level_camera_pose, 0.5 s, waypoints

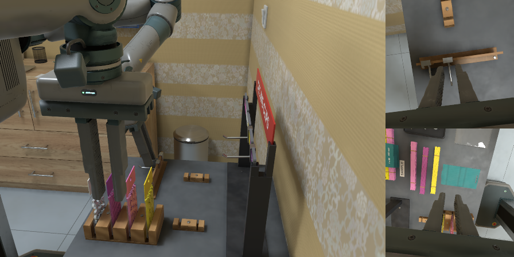R -116 273 378, 0 100 0, -99 0 11, 20. L -124 485 822, 26 97 -3, -10 0 -100, 24. Base. Camera 540, 0 42 91, 100 -1 0
R471568344500600500401500511020 L469621455526597497490500400024 B500500500

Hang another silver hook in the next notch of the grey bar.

L469628456526597498490500400024
